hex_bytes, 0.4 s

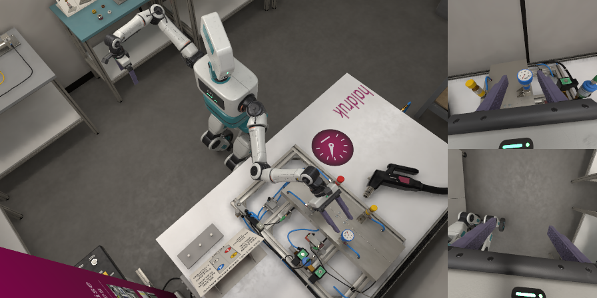R -620 1477 1200, 0 100 0, -67 0 74, 128. L 420 1434 337, 55 53 -64, -76 0 -65, 72. Base. Camera 1740, -5 90 44, 100 6 0

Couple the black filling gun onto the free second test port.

800800800800800800000800800800800800800706593800800
